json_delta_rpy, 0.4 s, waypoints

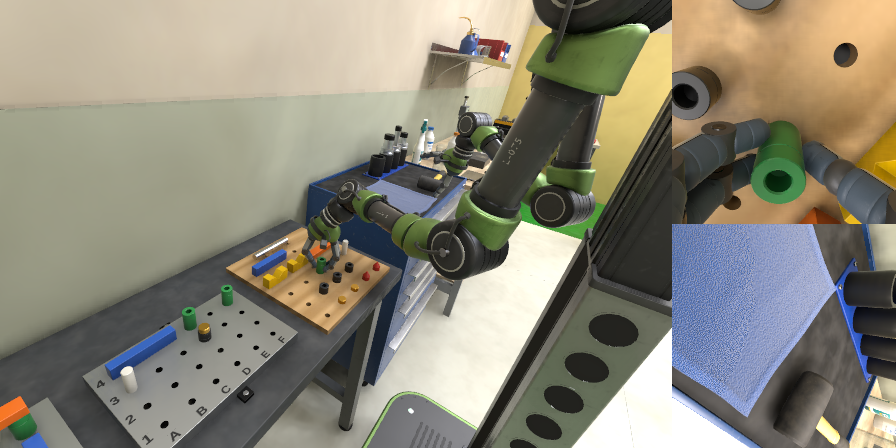R 382 -396 1094, 65 -37 -67, 58 -34 74, 126, tips 0 -75 146, 12 74 147, -12 74 147. L 500 83 893, 0 0 -100, 87 50 0, 17, tips 0 17 145, 12 -16 147, -12 -18 147. Base. Camera 80 728 1439, 45 -76 -47, -82 -56 11

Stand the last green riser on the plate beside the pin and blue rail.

{"right": {"position": {"x": -0.1, "y": 0.1, "z": 0.1}, "thumb": {"thumb_x": 0.0, "thumb_y": 0.1, "thumb_z": 0.0}, "index": {"index_x": 0.0, "index_y": -0.1, "index_z": 0.0}, "middle": {"middle_x": 0.0, "middle_y": -0.1, "middle_z": 0.0}}, "left": {"position": {"x": 0.2, "y": 0.0, "z": 19.3}, "grip": 0.02, "thumb": {"thumb_x": 0.0, "thumb_y": -8.5, "thumb_z": -2.8}, "index": {"index_x": 0.0, "index_y": 6.5, "index_z": -2.0}, "middle": {"middle_x": 0.0, "middle_y": 7.5, "middle_z": -2.5}}, "base": {"forward": 0.2, "left": 0.0, "turn_left": 0.0}}
